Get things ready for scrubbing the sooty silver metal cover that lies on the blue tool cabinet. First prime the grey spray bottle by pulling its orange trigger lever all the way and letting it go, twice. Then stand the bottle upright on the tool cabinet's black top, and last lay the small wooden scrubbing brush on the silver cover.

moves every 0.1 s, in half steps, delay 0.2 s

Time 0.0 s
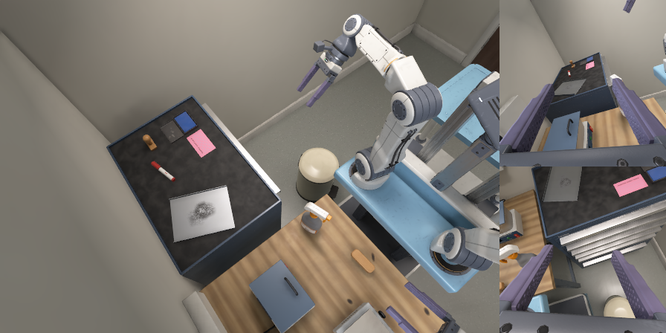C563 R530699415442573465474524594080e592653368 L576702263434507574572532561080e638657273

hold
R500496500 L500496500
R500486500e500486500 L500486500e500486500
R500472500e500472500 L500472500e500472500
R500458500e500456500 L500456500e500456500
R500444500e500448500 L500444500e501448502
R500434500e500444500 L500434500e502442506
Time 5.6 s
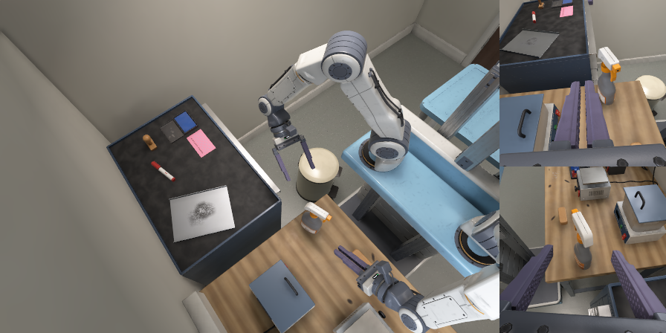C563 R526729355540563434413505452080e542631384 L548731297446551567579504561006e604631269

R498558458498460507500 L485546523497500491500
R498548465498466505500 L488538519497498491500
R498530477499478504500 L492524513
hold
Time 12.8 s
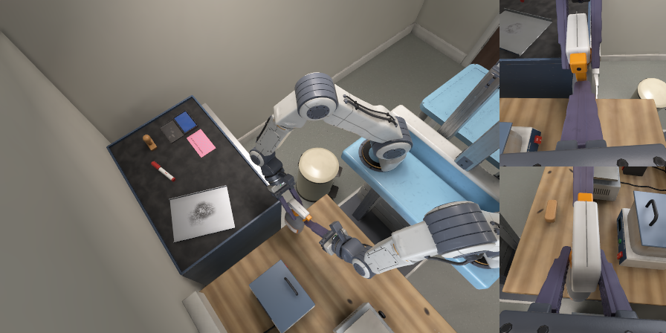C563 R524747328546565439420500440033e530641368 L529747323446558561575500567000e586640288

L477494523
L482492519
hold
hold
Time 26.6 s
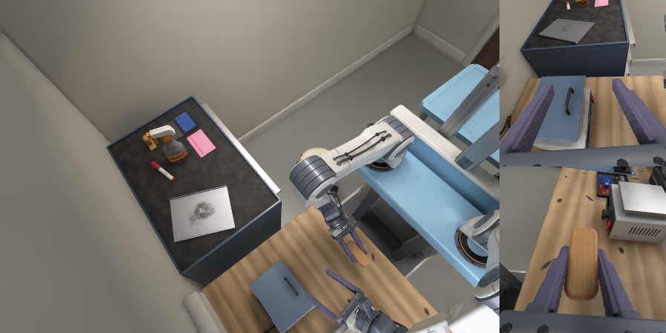C563 R573768297548554431418500443035e527662331 L533734273435547559570509571080e601639258

R381434530499526498500
R369448533499526498500
R362462535500526500500
R358470537500526500500
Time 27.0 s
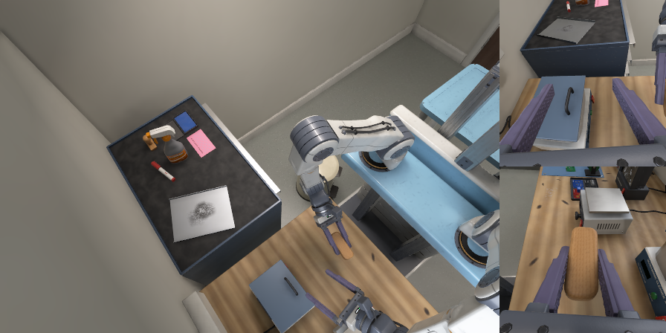C563 R555756301538554425411500455035e528649348 L533734273435547559570509571080e601639258

R357480539501526502500
R355488540500526500500
R355498540500528500500
R352504539500528500500
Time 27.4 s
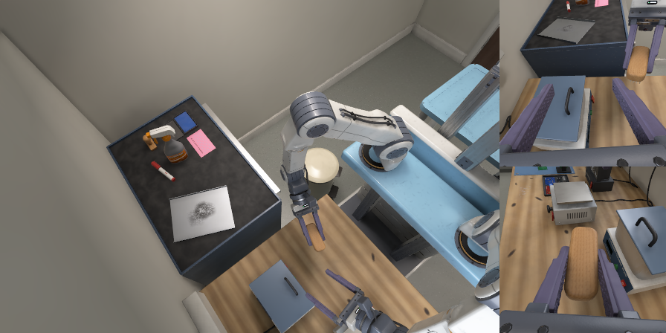C563 R532752307527554420405500468035e527645360 L533734273435547559570509571080e601639258

R352510539501528502500
R352510539501528502500
R353510541500528500500
R353510541500528500500
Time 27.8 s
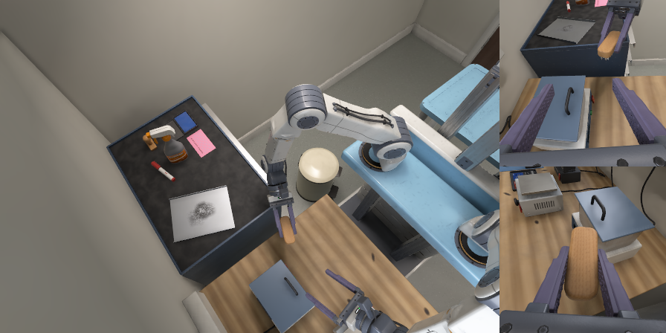C563 R508753314515554417401500483035e523650368 L533734273434547559570509571080e601639258

R353510541500526500500
R353510541501526502500
R353510541501528502500
R353510541501528502500
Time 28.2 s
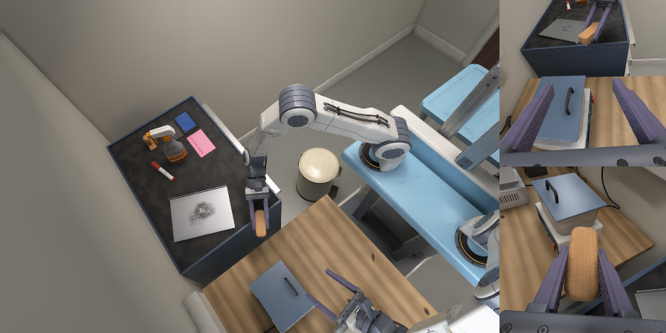C563 R485755320503554416400501497035e519656373 L533734273434547559570509571080e601639258

R353510541500528500500
R353510541500528500500
R353516541500528500500
R357524539501528502500
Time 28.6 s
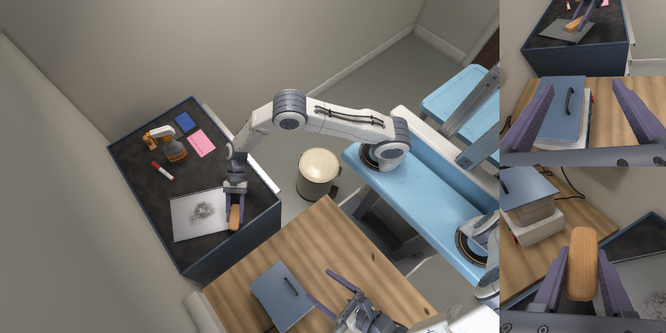C563 R461757327490554417401501512035e515666376 L533734273434547559570509571080e601639258

R366536536501526502500
R380544533501524502500
R405548526500520500500
R433548520500516500500
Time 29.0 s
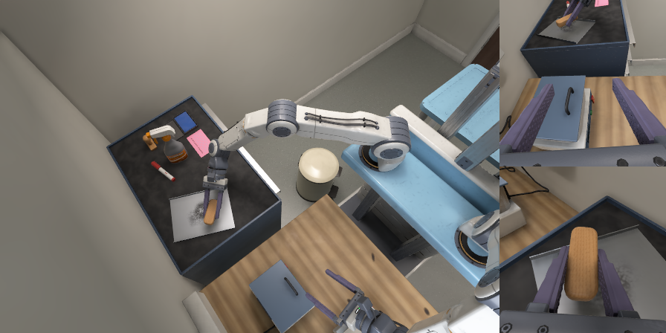C563 R440761333479555419403501525035e510681379 L533734273434547559570509571080e601639258

R462542512
R481536505
hold
R498512501
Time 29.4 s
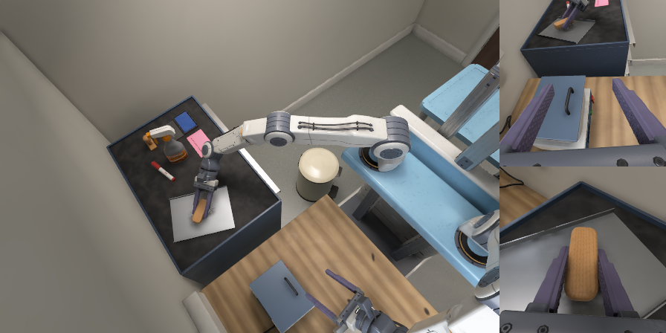C563 R431768336474555420405501532035e509694380 L533734273434547559570509571080e601639258

hold
hold
R500500500
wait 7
R500500500500500500525
hold
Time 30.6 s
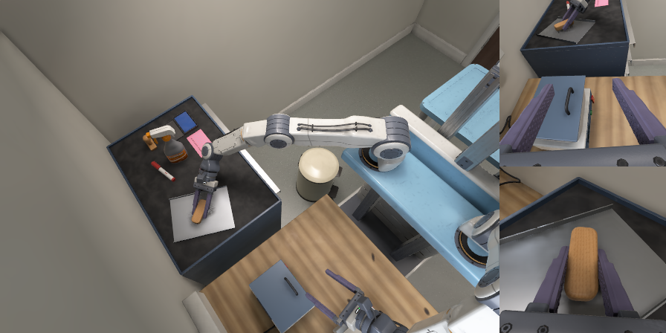C563 R431769336473555421405501532035e509695380 L533734273435547559570509571080e601639258

hold
hold
hold
R501490504
R503478509501500502505
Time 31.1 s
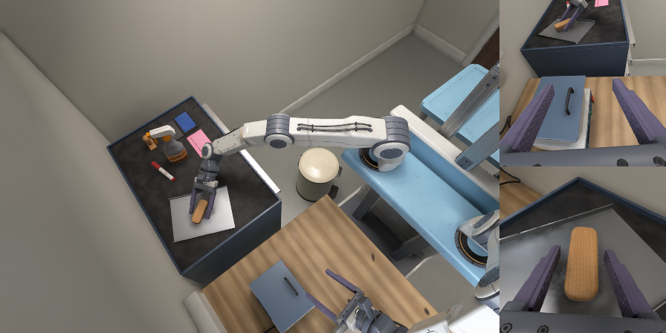C563 R431770336473555421405501532060e509695380 L533734273435547559570509571080e601639258

R508456521
R512434532500500500514
R514416546
R518406555500500500506
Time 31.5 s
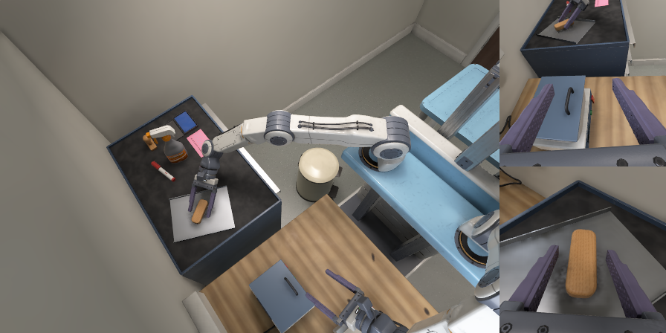C563 R431764338473555421405500532074e510689381 L533734273435547559570509571080e601639258

R520408556
R520418550
R516442537
R510468522
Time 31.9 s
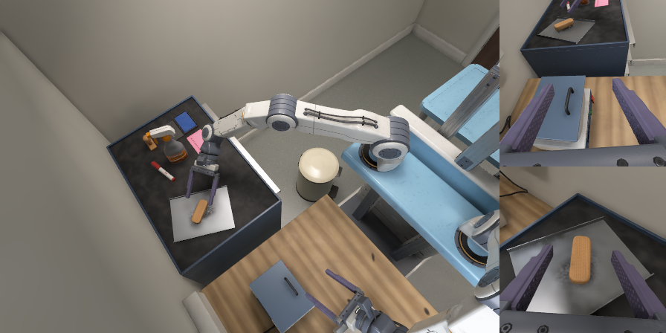C563 R434750347472554421405500533080e513675386 L533734273435547559570509571080e601639258

R503486509
hold
hold
hold
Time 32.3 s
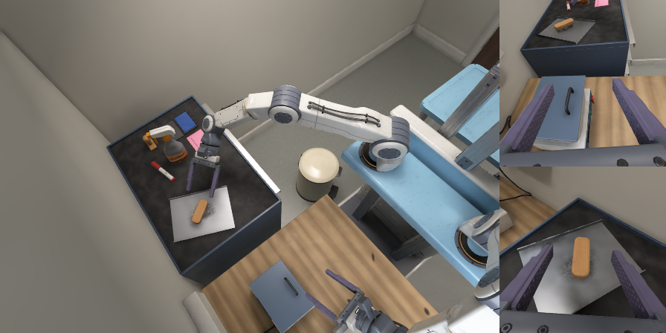C563 R436746349473555421405500532080e514672387 L533734273435547559570509571080e601639258

hold
hold
hold
hold
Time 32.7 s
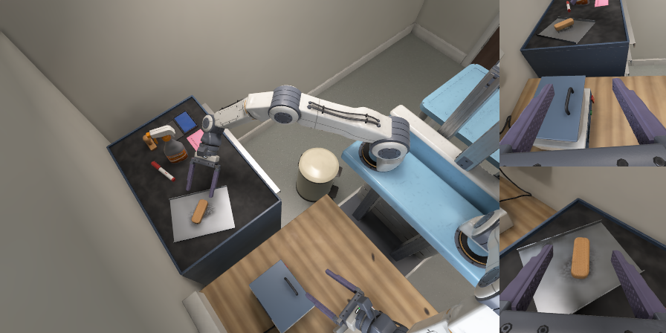C563 R435746349473555421405500532080e514672387 L533734273435547559570509571080e601639258

hold
hold
hold
hold
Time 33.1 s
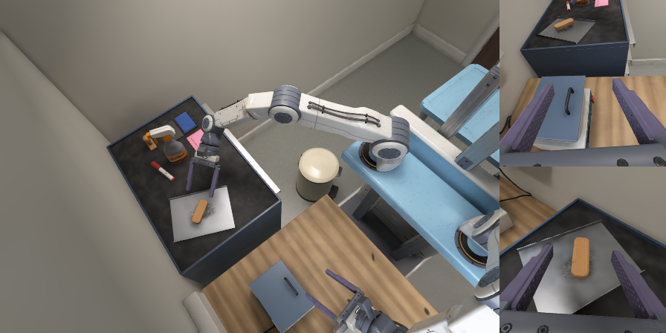C563 R435746349473555421405500532080e514672387 L533734273435547559570509571080e601639258

done
